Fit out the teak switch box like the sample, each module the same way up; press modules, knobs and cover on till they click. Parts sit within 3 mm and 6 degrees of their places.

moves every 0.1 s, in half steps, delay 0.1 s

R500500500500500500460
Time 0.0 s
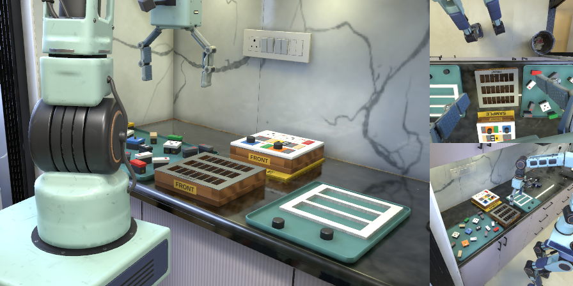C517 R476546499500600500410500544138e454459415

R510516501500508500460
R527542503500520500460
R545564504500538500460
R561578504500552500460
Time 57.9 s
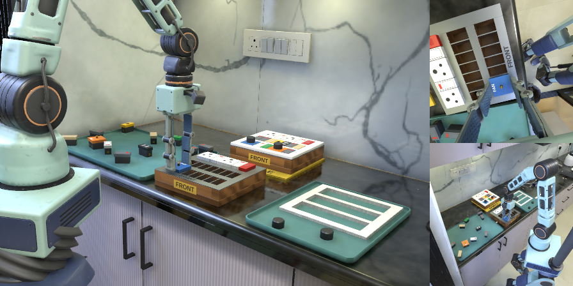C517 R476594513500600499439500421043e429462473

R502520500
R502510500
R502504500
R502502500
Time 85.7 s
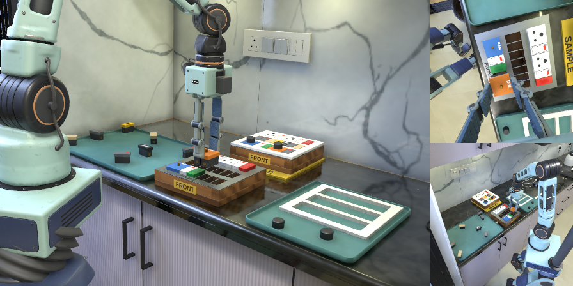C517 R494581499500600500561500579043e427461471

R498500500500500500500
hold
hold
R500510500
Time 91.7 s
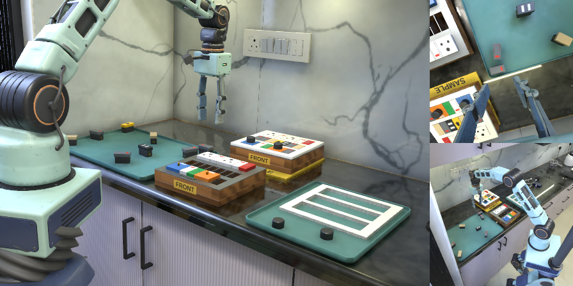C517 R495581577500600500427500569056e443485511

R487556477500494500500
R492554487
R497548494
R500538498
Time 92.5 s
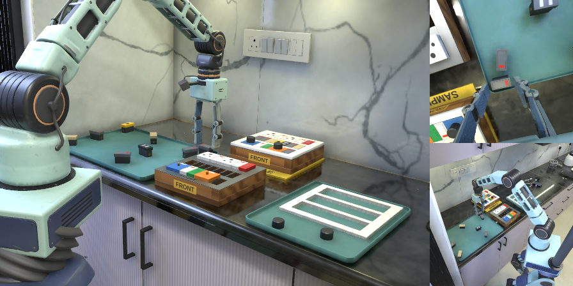C517 R492599572499600500425500566056e444487512

hold
hold
R500500500500500498480
hold
hold
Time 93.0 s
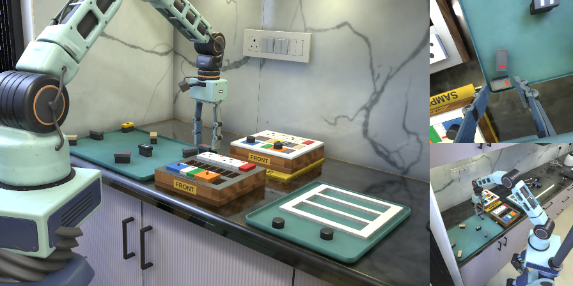C517 R492599572500600500425500566055e444487512

hold
hold
hold
hold
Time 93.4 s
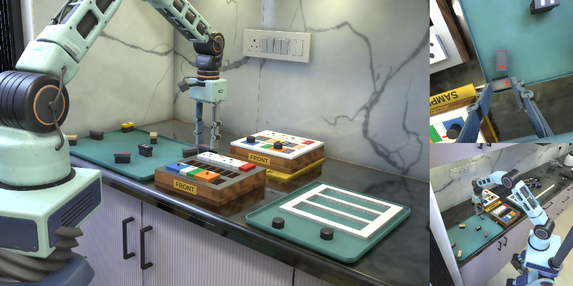C517 R492599572500600500425501566043e444487512

R500500500500500500490
R500484500
R500452500
R502430484500510500500
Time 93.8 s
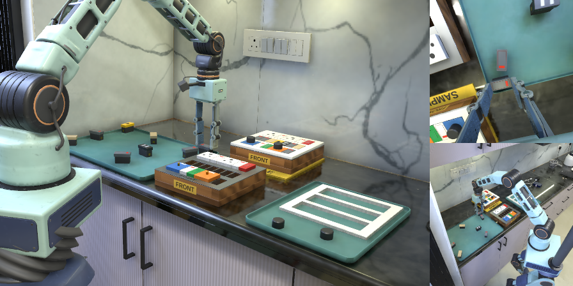C517 R492598572500600500425501566043e444486512

R504424455500528502500
R508438422500544502500
R513462395500556500500
R513484381498564500500
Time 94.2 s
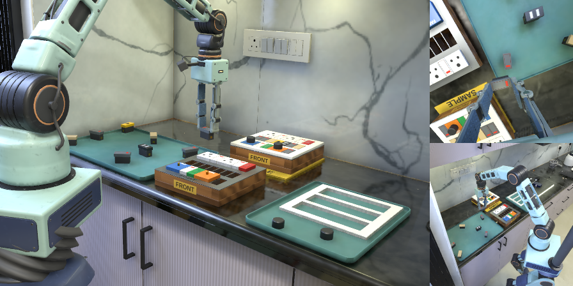C517 R493583563500600500438500579043e440477503

R514496379498570502500
R514500377498574502500
R514500377498574500500
R514500377498574500500
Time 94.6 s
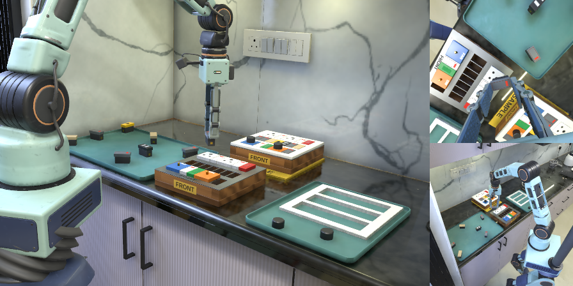C517 R496581537500600501485499599043e435469490

R514500379498572500500
R515502385498564500500
R514502391498556500500
R512500406498544500500
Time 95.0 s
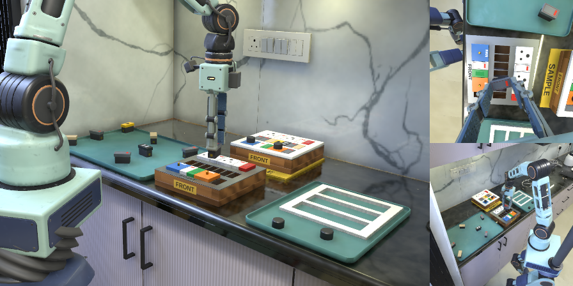C517 R499581511500600501538500592043e432464479

R510500420498532500500
R507500445498520500500
R503500475
hold
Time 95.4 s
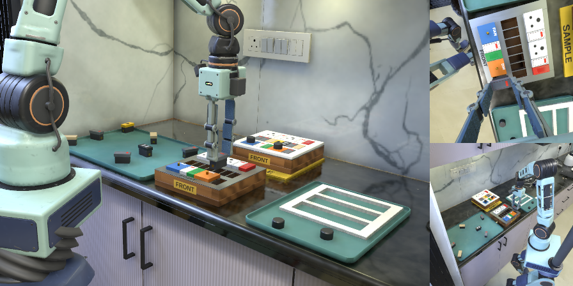C517 R501581494500600501561500580043e431462473

R500500502
R502500502500500500500
R500504500
R500514500
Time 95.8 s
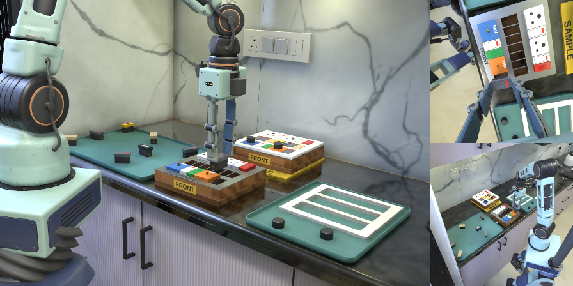C517 R501581493500600500561500579043e431462473

R500522500
R500526502
R500524502
R500520500
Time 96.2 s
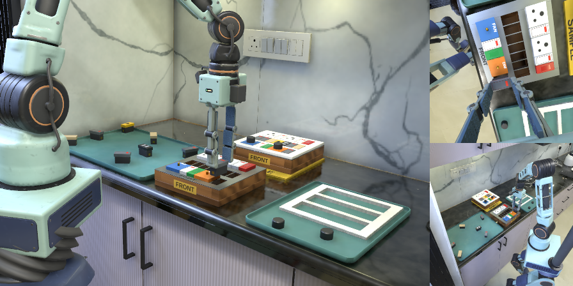C517 R501585493500600500561500579043e433463476

R500518498500498500500
R500516500
R500516500
R500516500
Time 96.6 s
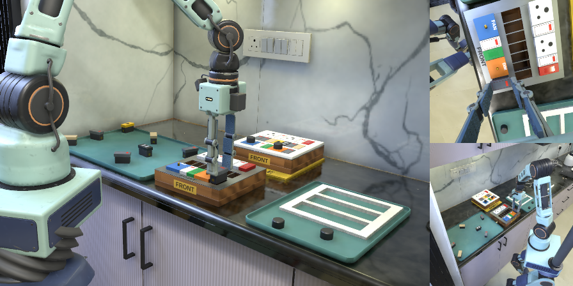C517 R501589493500600500561500580043e435464478

R500518500
hold
hold
hold
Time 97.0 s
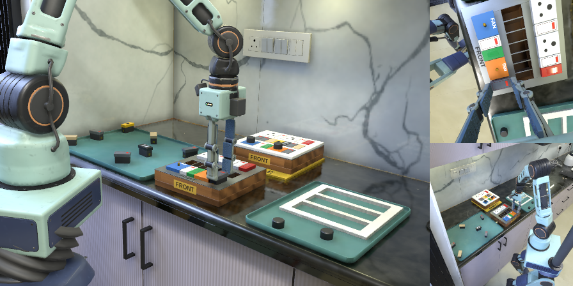C517 R502592493500600500560500580043e436465479

R500512500
R500524500
R500530500
R500534500
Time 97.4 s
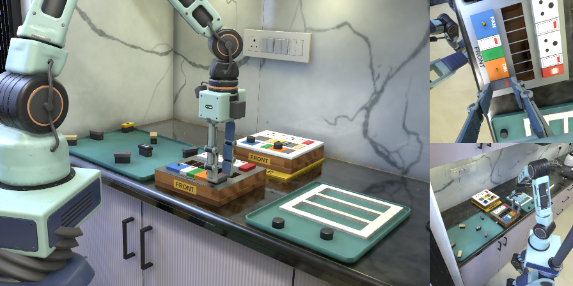C517 R502593493500600500560500580043e437465480

R500532500
R500534500
R500528500
R500518500
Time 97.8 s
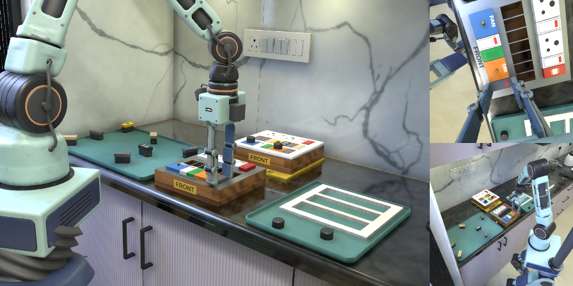C517 R502595493500600500561500579043e438466481

R500510500
R500504500
R500502500
hold
